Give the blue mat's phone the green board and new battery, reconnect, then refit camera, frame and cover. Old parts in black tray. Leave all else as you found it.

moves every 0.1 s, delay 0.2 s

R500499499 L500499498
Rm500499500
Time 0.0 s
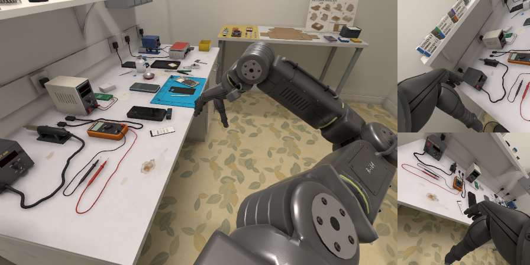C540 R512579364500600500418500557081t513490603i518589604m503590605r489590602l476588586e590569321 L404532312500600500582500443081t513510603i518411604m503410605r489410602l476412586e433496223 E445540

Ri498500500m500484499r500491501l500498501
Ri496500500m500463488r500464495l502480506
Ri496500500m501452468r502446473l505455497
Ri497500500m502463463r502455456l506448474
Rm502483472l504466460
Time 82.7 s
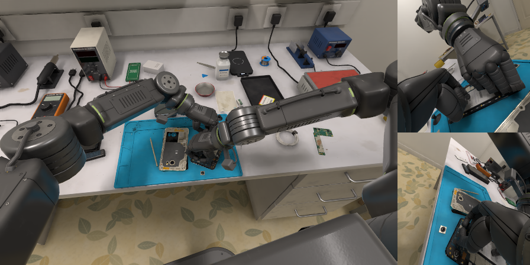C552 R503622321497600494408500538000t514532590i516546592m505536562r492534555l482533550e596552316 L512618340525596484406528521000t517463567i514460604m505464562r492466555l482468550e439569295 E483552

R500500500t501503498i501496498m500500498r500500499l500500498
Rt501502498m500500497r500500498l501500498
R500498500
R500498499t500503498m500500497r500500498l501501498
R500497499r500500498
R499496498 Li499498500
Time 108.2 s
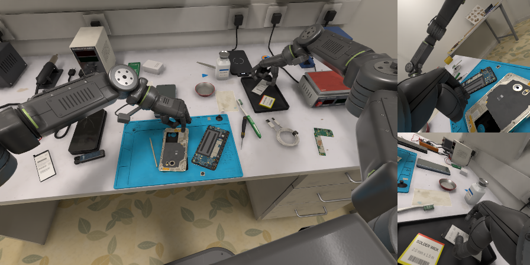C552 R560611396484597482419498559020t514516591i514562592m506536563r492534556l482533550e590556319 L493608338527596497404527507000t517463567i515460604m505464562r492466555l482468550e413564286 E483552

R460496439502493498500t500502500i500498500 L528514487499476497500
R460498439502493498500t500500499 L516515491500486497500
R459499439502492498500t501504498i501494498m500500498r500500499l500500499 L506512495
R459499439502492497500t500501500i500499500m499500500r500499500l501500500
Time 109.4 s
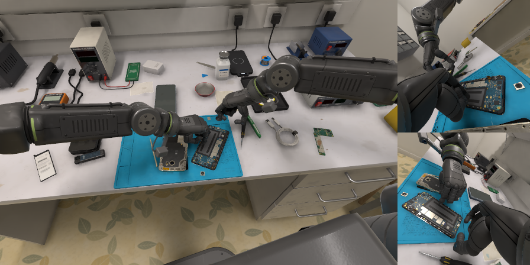C552 R525608344497599488408502540013t514521590i514558592m505536562r492534556l482533550e610548303 L506616333529595507410530467000t517463567i515460604m505464562r492466555l482468550e414554288 E483552

R496518494r500500499
R499510497
hold
hold
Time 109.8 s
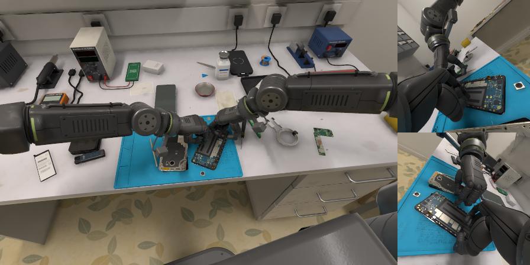C552 R521617338498599488407503538013t514521590i514557591m505536562r492534556l482533550e608550305 L506616333529595507410530467000t517463567i515460604m505464562r492466555l482468550e414554288 E483552

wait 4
R500499500
hold
hold
hold
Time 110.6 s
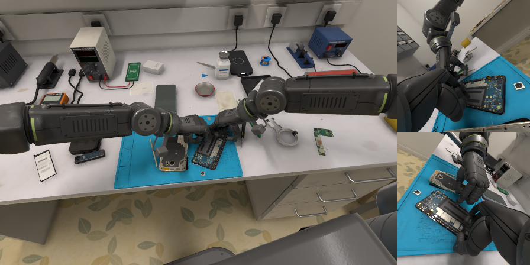C552 R522618338498599488407503538013t514521590i514557591m505536562r492534555l482533550e608551305 L506616333529595507410530467000t517463567i515460604m505464562r492466555l482468550e414554288 E483552

R499505499500499500500 L500503499
R499509499 L500507499500499500500
R499511499 L500510499
R500509500 L499510499
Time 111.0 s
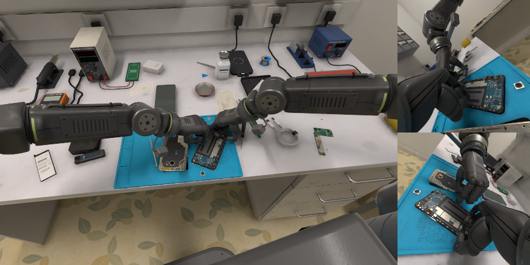C552 R522619338498599488407503537013t514521590i514557591m505536562r492534555l482533550e608551306 L506617333529595507410530467000t517463567i515460604m505464562r492466555l482468550e414554288 E483552

L499509499
L499508498i499497501
L499509499
hold
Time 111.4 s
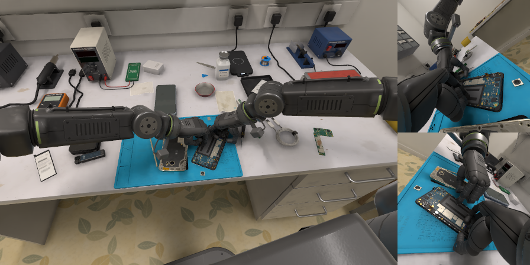C552 R522622339498599488407503537013t514521590i514558591m505536562r492534555l482533550e607552307 L506619334529595507411530466000t517463567i515460604m505464562r492466555l482468550e414556288 E483552

hold
hold
R501500499i499501501
Li500498501
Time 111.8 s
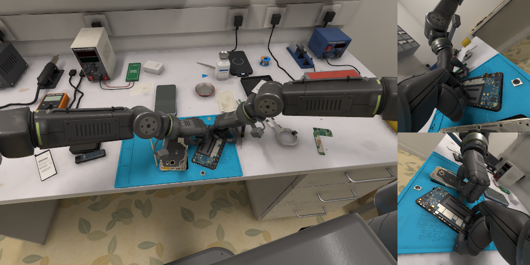C552 R522622339498599488407503537013t514521590i514557591m505536562r492534555l482533550e607552307 L506619334530595507411530466000t517463567i514459605m505464562r492466555l482468550e414557289 E483552

R503500498 Li500499501
R503501498i500500501 L500509499i500499500
R503500499 Li500502499
R502500499 Li500503499
R502499499
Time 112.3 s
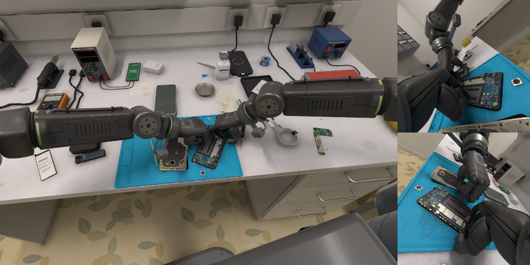C552 R522621339498599488407503537014t514521590i514559591m505536562r492534555l482533550e608552307 L506619334530595507411531466000t517463567i515459605m505464562r492466555l482468550e414557289 E483552

R501499500 Li500502499
R501498500i500498500
R500498500
R500497499 Li500500499
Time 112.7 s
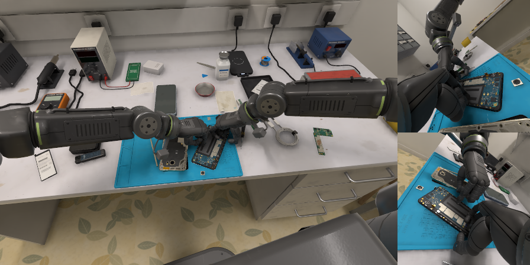C552 R523621339498599488407503537014t514521590i514559592m505536562r492534555l482533550e608552306 L506619334530595507411531466000t517463567i515460604m505464562r492466555l482468550e414557289 E483552

Ri500497499 Li500499500
R498497497 Li500502499
R497497495i500496498 Li500504499
R497498493i501496498 Li501505499
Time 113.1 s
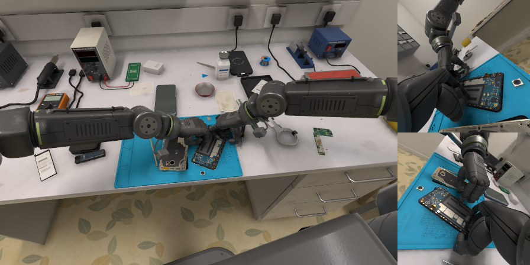C552 R523621338499599488407503537015t514521591i514560593m505536562r492534555l482533550e608552306 L506619334530595507411531466000t517463567i515459604m505464562r492466555l482468550e414557288 E483552

R498499493i501495497 Li501506498
R500501494 Li501504498
R502502496i500501500 Li501506497
R503502499 Li501505497
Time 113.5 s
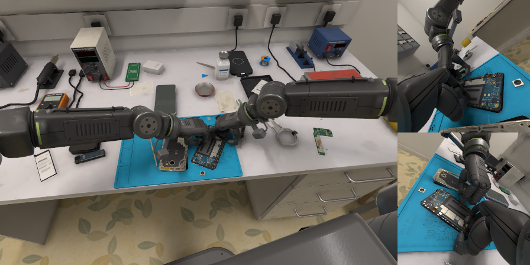C552 R522620337498599488407503537013t514521591i514557591m505536562r492534555l482533550e608552305 L506619334530595507411530466000t517463567i515461604m505464562r492466555l482468550e414557289 E483552

R502501501 Li500504498
R501500503 Li501504498
R501500504 Li501508497
R501499503 Li501505498
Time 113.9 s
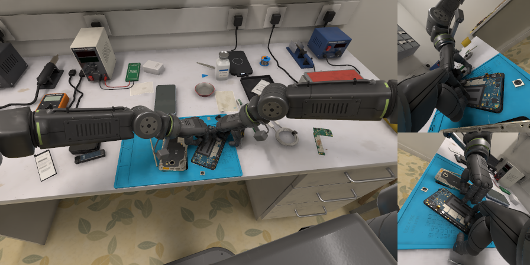C552 R523621336498599488407503537013t514521591i514557591m505536562r492534555l482533550e609552305 L506619334530595507411530466000t517463567i515461604m505464562r492466555l482468550e414557289 E483552

R501498503 Li502510496
R501498503 Li502509496
R501498503
R501499504i499501501 Li502511495
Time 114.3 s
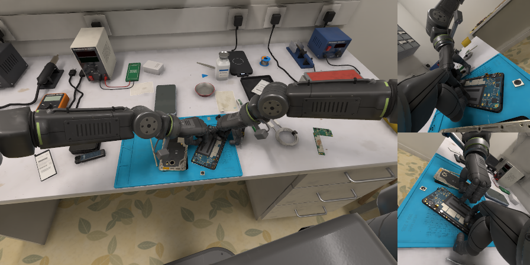C552 R523621337498599488407503537013t514521591i515557591m505536562r492534555l482533550e609552305 L507619334530595507411531466000t517463567i515461604m505464562r492466555l482468550e414557289 E483552

R501500504
hold
hold
hold
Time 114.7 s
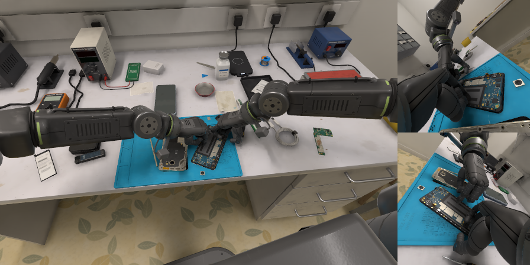C552 R524620338498599488407503537014t514521591i514558592m505536562r492534555l482533550e609552305 L507619334530595507411531466000t517463567i515462604m505464562r492466555l482468550e414557289 E483552

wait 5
R499496500t499495500i499506499
R499491499500499500500t498489501i498513499
R499484498502494501500t499484505i498521504
R499480497505487502500t499487506i499514506
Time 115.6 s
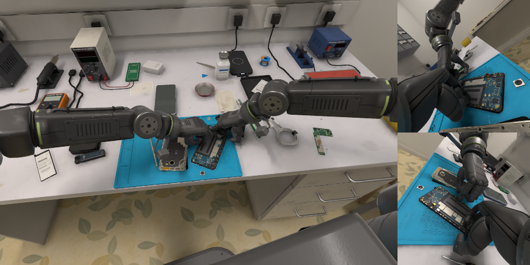C552 R524620339498599488407503537017t514519591i514561591m505536562r492534555l482533550e609552305 L507619334530595507411531466000t517463567i515462604m505464562r492466555l482468550e414557289 E483552

R500482496509477504500t500492505i500506506e504496496
R500487495512469505500e503498497
R500492494513463506500i500498501
R499496494514460506500
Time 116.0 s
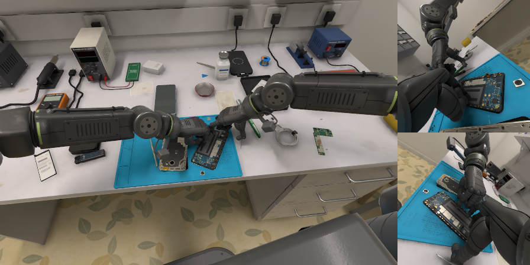C552 R524614338497600494402499522040t512504597i512577598m505536562r492534555l482533550e610551303 L507619334530595507411531466000t517463567i515462604m505464562r492466555l482468550e414557289 E483552

R498498493515459506500 Li502509495
R496499493515459506500
R493499492515459506500
R490500491515459506500
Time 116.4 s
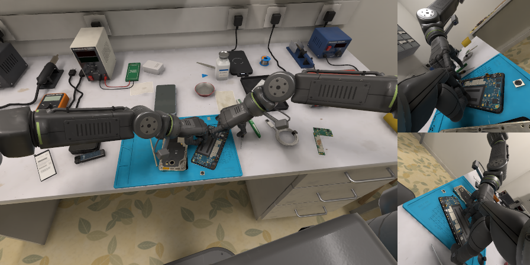C552 R524613336491599507403493479040t513504597i512575598m505536562r492534555l482533550e610552303 L507619334530595507411531466000t517463567i515462604m505464562r492466555l482468550e414557289 E483552

R487501490515459506500e488503513 Li502509496
R486502490515460507500e486503514
R485502490514462506500e483502516
R486503490513465506500 Li502510495
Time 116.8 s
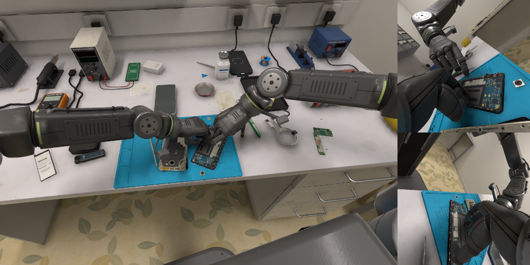C552 R520613334479596516422494438040t513504597i512575598m505536562r492534555l482533550e607554306 L507619334530595507411531466000t517463567i515462604m505464562r492466555l482468550e414557289 E483552

R489508493509474504500
R493512495506484502500
R496511498
R498506499501497500500
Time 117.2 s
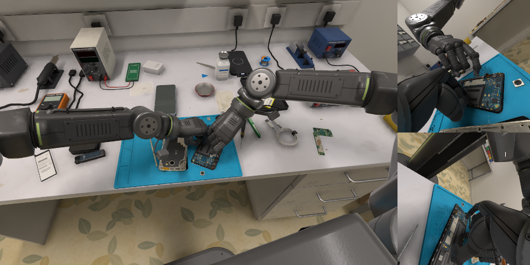C552 R516614331467592519449499414040t513504597i512575598m505536562r492534555l482533550e603555310 L506619334530595507411531466000t517463567i515462604m505464562r492466555l482468550e414557288 E483552

hold
hold
hold
R499506499
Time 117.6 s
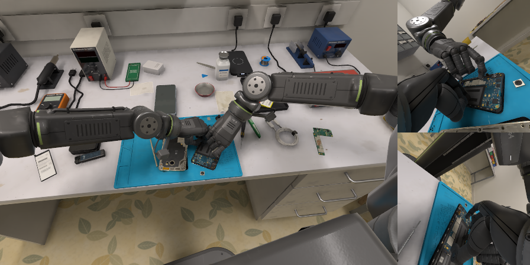C552 R516617331466592519453501412040t513504597i512575598m505536562r492534555l482533550e602556311 L507619334530595507411531466000t517463567i515462604m505464562r492466555l482468550e414557289 E483552

R499511499
R499512499
R499510499
hold
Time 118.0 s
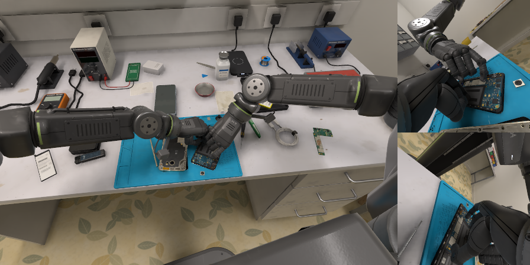C552 R516619331466592519453501412040t513504597i512575598m505536562r492534555l482533550e601557312 L507619334530595507411531466000t517463567i515462604m505464562r492466555l482468550e414557289 E483552

hold
hold
R499503500t501503497i501497497
Rt501504499i501497500
R499503500t501509500i501490500m500500498r500500499l500500498
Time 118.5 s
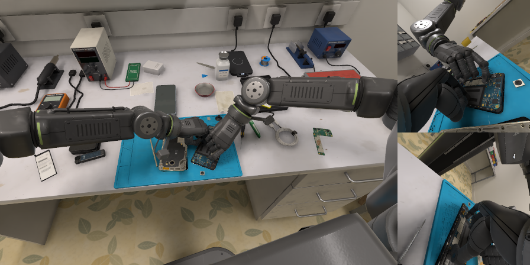C552 R516620331466592519453501412040t512503597i512575598m505536562r492534555l482533550e601557312 L507619334530595508411531466000t517463567i515462604m505464562r492466555l482468550e414557289 E483552

Rt502513499i502486498m500500497r500500497
R499503500t501514498i502484497l501500498
Rm500500497l501500498
Rm500500497r500500498
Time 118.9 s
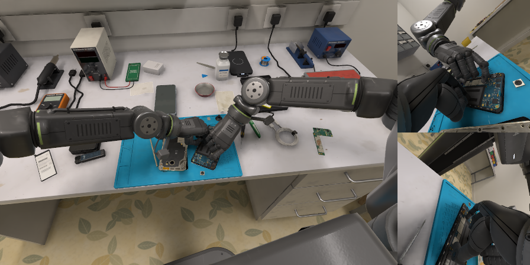C552 R516620331466592519453501412036t512507596i512573596m505536560r492534553l482533549e601558312 L507619334530595508411531466000t517463567i515462604m505464562r492466555l482468550e414557289 E483552

Rt502514499r500500498l500500498
Rm500500497r500500498l500500498
hold
Rm500500497r500500498l500501498
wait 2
R499500500m500501499r500501498l500501498
R499498500
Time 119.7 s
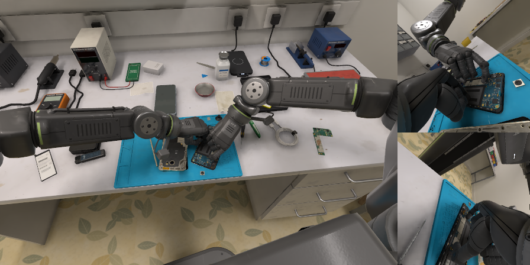C552 R516620331466592519453501412036t512506595i512573596m506536554r492534549l482534544e601558312 L507619335530595508411531466000t517463567i515462604m505464562r492466555l482468550e414557289 E483552

R499495501
R499492501
R499488501t501514498m500501499r499501500
R499487501
R499490501
